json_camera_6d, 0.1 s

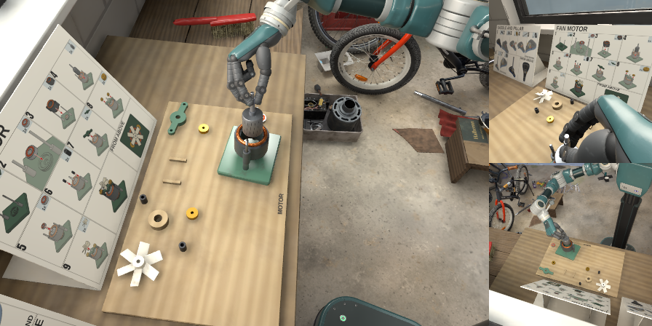R 16 -126 726, 10 97 23, -98 13 -14, 2, tips 14 38 124, 23 54 125, 7 56 125, -10 42 56, -22 42 51. Camera 721, 3 -56 -83
{"arm": {"position": [0.016, -0.126, 0.726], "rotation": [0.164, 0.217, -0.962, -0.981, 0.134, -0.137], "gripper": 0.002, "thumb": [0.014, 0.038, 0.124], "index": [0.023, 0.054, 0.125], "middle": [0.007, 0.056, 0.125], "ring": [-0.010, 0.042, 0.056], "little": [-0.022, 0.042, 0.051]}}

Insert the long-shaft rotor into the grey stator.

{"arm": {"position": [0.015, -0.125, 0.727], "rotation": [0.163, 0.216, -0.963, -0.982, 0.134, -0.136], "gripper": 0.000, "thumb": [0.017, 0.059, 0.116], "index": [0.021, 0.046, 0.122], "middle": [0.006, 0.046, 0.120], "ring": [-0.010, 0.042, 0.056], "little": [-0.021, 0.041, 0.051]}}
